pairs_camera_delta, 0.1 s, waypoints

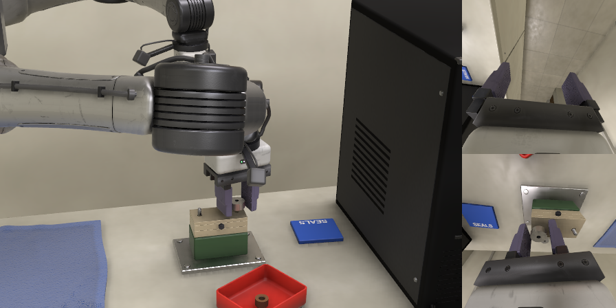R 9 79 1164, -1 91 42, -90 17 -41, 34. L -79 -112 1423, -1 91 41, -23 -41 89, 94. Camera 650, 1 -91 -42

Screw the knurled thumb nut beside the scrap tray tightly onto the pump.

R: position x=+0 y=+0 z=+1 rotation rx=+0.1 ry=-14.2 rz=-6.5 | L: position x=+0 y=+0 z=+0 rotation rx=+0.0 ry=-0.1 rz=+0.0
